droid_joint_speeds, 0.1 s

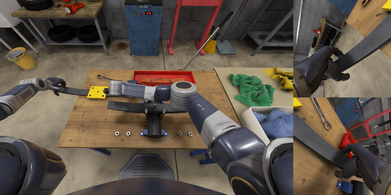R joints -19 67 -87 48 27 -83 73, 557 85 35, 3 -34 -94, 100 -3 4, 65, tips 15 7 124, 24 87 126, 6 87 125, -10 40 66, -21 39 60. L joints 66 77 -111 46 92 -23 -26, 577 605 35, 6 34 -94, -100 5 -4, 65, tips 15 -7 124, 24 -87 126, 7 -87 126, -10 -40 66, -22 -39 60. Torso joints 594. Base. Head 0 56. Camera 105 3 643, 56 0 -83, 0 -100 0

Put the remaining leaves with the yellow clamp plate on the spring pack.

[0.00, 0.00, 0.00, 0.00, 0.00, 0.00, 0.00, 0.34, -0.001, 0.024, 0.000, 0.001, -0.029, 0.000, 0.000, -0.025, 0.000, 0.000, 0.000, 0.000, 0.000, 0.000, 0.000, -0.01, -0.01, 0.01, -0.02, 0.01, 0.00, -0.03, 0.34, 0.004, -0.032, 0.001, 0.000, 0.022, 0.001, 0.000, 0.024, 0.000, 0.000, 0.000, 0.000, 0.000, 0.000, 0.000, 0.000, 0.000, 0.000, 0.00, 0.00, 0.00]
